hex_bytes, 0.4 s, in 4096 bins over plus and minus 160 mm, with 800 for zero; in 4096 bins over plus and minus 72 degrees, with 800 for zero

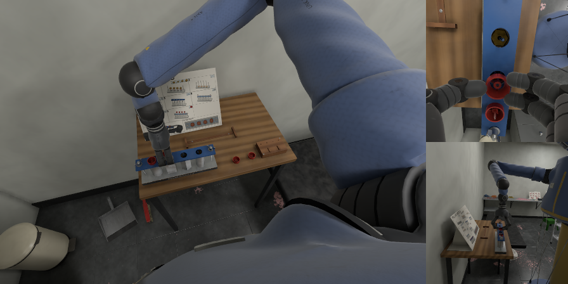R -190 647 409, 0 100 1, 25 1 -97, 24, tips 0 -25 158, 15 22 160, -15 21 160. Head -22 53. Camera 784, 0 81 59, 100 0 0

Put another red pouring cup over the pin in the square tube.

7F87FD88F800800800F04800800800800800800800800800800800
